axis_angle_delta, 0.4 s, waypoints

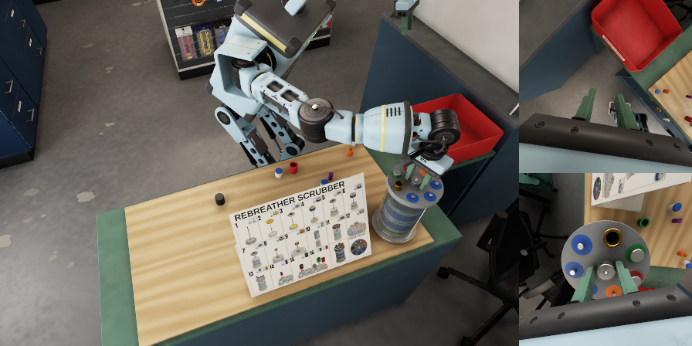R 669 -330 280, 1 0 -100, -92 38 0, 37. L 452 312 374, 25 -4 -97, -14 -99 0, 34. Base. Camera 597 -1059 1084, -34 53 -78, 87 49 -5

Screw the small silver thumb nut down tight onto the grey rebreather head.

right position: 0.0 0.0 0.0; rotation: 0.00 0.00 1.00 51.9
left position: 0.0 0.0 0.0
base: 0.0 0.0 0.0
